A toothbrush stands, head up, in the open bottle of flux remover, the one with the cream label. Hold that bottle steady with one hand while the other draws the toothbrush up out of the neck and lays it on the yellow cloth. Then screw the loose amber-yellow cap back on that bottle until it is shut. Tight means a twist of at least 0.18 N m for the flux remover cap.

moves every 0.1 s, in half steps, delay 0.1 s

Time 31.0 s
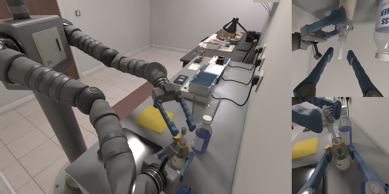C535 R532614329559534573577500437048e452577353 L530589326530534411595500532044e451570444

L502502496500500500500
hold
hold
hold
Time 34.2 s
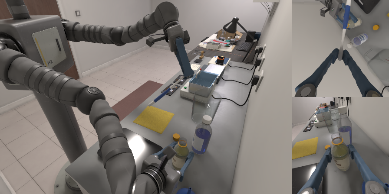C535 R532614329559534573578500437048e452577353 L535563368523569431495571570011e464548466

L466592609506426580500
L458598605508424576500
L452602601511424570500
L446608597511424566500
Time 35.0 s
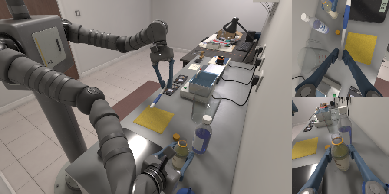C535 R532614329559534573578500437048e452577353 L521594397515587454411532532011e464566490

L431628565513426544500e481544560
L431630557513430540500e479548550
L439624547511438534500e481538540
L449614535511446528500e481538526
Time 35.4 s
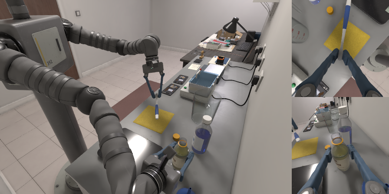C535 R532614329559534573578500437048e452577353 L510615407511593465401510496011e460574498

L463596525508458520500e484534514
R500500500 L478576516506468514500
L488554508504480508500
hold
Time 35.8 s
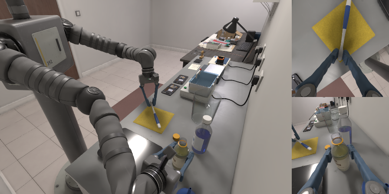C535 R532614329559534573577500437048e452577353 L505628410508595471403501476011e458579500

L498514500502496502500
hold
hold
hold
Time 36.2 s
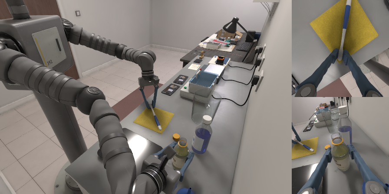C535 R532614329559534573577500437048e452577353 L505630410508596472403500474011e458580500

hold
hold
hold
hold
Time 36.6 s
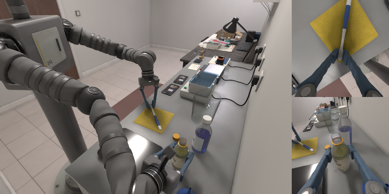C535 R532614329559534573578500437048e452577353 L505630410508596472403500474011e458580500

hold
hold
hold
hold
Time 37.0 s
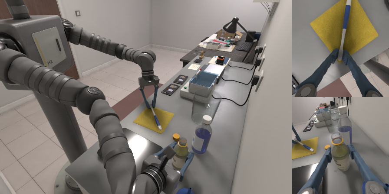C535 R532614329559534573577500437048e452577353 L505630410508596472403500474011e458580500

L500500500500500500537
hold
hold
hold
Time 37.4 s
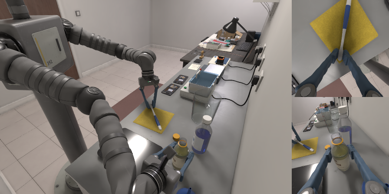C535 R532614329559534573577500437048e452577353 L505630410508596472403500474018e458580500

hold
hold
L500494498
L506470486496496498500
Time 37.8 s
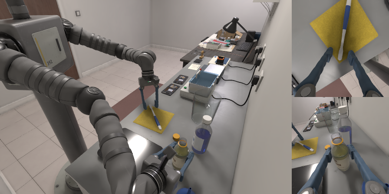C535 R532614329559534573577500437048e452577353 L505630410508596472403500474048e458579500

L517444468492492496500
L535428435484488492500
L552428403480484490500
L566440375476482490500
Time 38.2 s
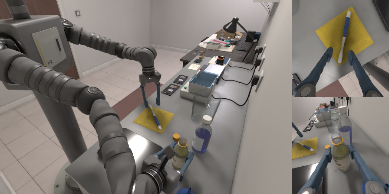C535 R532614329559534573577500437048e452577353 L510620402513593466405501469048e460577494

L573458361474480489500
L577478356472480487500
L577494356472480487500
L573510365474480487500e482496382
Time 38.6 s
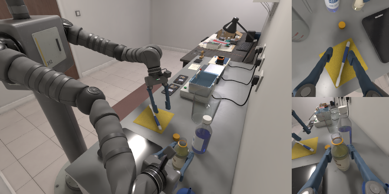C535 R532614329559534573577500437048e452577353 L521615380521587455409501459048e460576475

L564522379476482490500e480492394
L552532405480486492500e482490416
L537536431484490494500e483494438
L523528460490494494500e489498464
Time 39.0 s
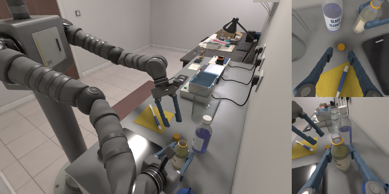C535 R532614329559534573577500437048e452577353 L530619363528581448412500452048e457574460

L512516480494496496500
hold
hold
hold
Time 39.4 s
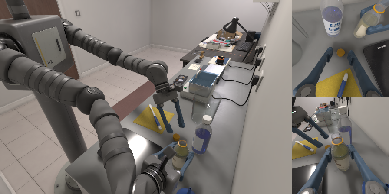C535 R532614329559534573578500437048e452577353 L532621361530579447413500450048e456574458

hold
L502514496
L502526490
L502536484
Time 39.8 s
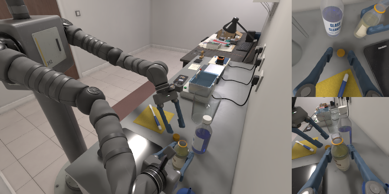C535 R532614329559534573577500437048e452577353 L532623360531579447413500450048e456574457

L502540482
L504536482e491492468
L504532486e493488474
L502520490
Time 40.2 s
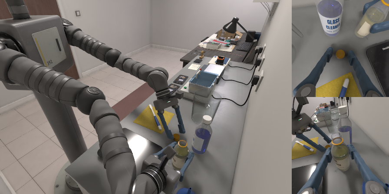C535 R532614329559534573577500437048e452577353 L533629357530579446413500450048e454573451

hold
hold
hold
hold
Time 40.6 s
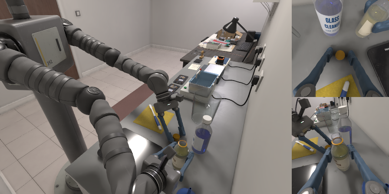C535 R532614329559534573578500437048e452577353 L533630357531579447413500450048e454573450

L500500500500500500473
hold
hold
hold
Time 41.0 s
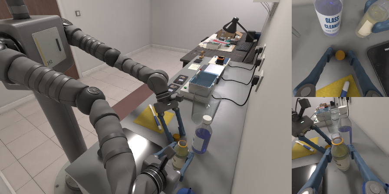C535 R532614329559534573577500437048e452577353 L533630357531579447413500450048e453573450

hold
hold
hold
hold
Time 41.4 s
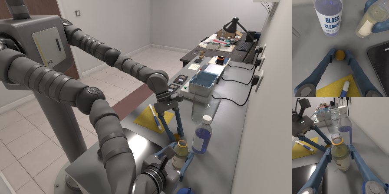C535 R532614329559534573577500437048e452577353 L533630357531579447413500450029e453573450

L500486504
L498460510500500500490
R498488508500496500500 L495428530
R498466522500490500500 L491402554
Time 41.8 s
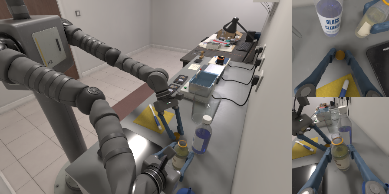C535 R531614330559534573578500437048e452577353 L532623359531579447414500450029e455572454

R493450550500480500500 L484390580
R490444582500472500500 L480388602
R488454600500468500500e483544530 L480398606
R488466606500468498500e470566521 L480412602
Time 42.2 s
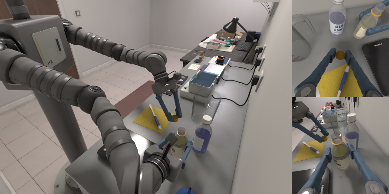C535 R530606340550535579585500447048e452579357 L530608372532579447414501450028e461570474

R488476606502470498500e466570511 L480424592
R486484614504470500500e468562511 L480426594
R483486628504466500500e474548517 L480420604
R483490640502464500500e480534524 L480414614
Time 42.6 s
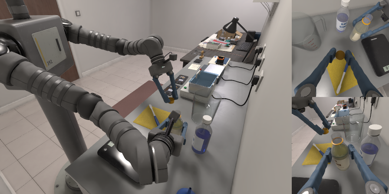C535 R528603357536535587593500462048e447589359 L527596387531579447414500450028e463567490

R481492648502460500500e487522530 L478410618
R481494650502460500500e495510536 L480414612
R481496650502460500500e501498542 L480426600
R481498650500460500500e507488546 L486450576
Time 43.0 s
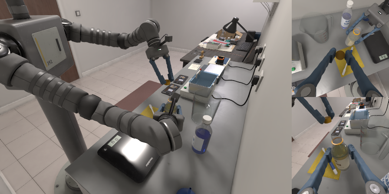C535 R525602384513534593599500486048e445591365 L523581406531579447413500450028e463562506

R481500648500460500500e513478546 L491488546
R483502642500462500500 L496512522
R483504628500464500500
R486504606500468500500 L500510502
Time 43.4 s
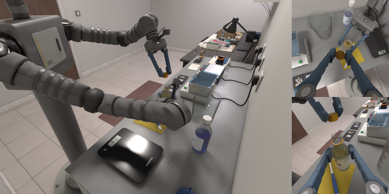C535 R523603404496534594600500504048e448587372 L523581410531579447413500450028e462561511

R488504580500472498500
R493502554500478498500
hold
R498498512
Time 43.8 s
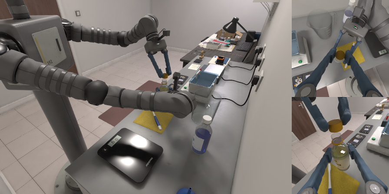C535 R521603414483534592598500518048e451580374 L523582411531579447413500450028e462562511

hold
hold
R500500500
hold
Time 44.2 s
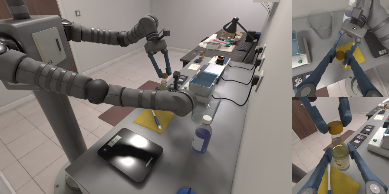C535 R521603415483534592598500519048e451580374 L523582411531579447413500450028e462562511

L498504500
L496508500
L494512500
L496512500
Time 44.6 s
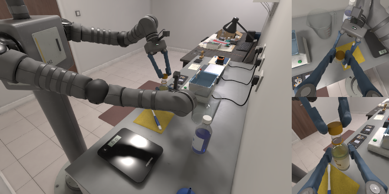C535 R521603415483534592598500519048e451580374 L522583410531579447413500450028e461562511

L498512500
L500512500
L500512502
L500514502
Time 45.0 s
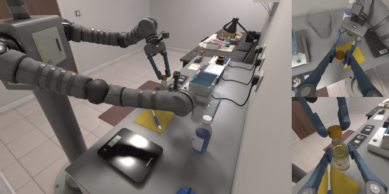C535 R521603415483534592598500519048e451580374 L522585411531579447413500450028e461564511

L500512500
L500512500
hold
hold
